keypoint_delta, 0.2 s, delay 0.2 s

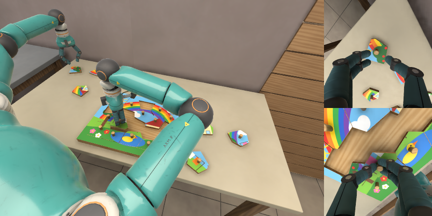R -151 508 434, 1 100 1, 42 0 -91, 2, tips 0 -10 145, 12 7 147, -12 11 147. L -513 499 881, 1 100 0, 85 0 52, 31, tips 0 25 145, 12 -24 146, -12 -23 146. Base. Camera 1325, 4 70 71, 100 -6 0

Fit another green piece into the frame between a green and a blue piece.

R501504501502500496498500504t500501499i500499500m500499499 L499513499494501495507500503t500496500i500504500m500505500
